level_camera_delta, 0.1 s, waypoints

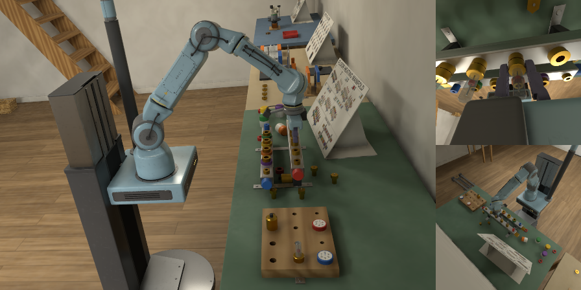R 198 635 1308, 0 100 1, -5 1 -100, 26. Base. Camera 1591, -5 44 90, 99 11 0

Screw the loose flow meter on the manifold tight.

R505501498500556501474 B500500500
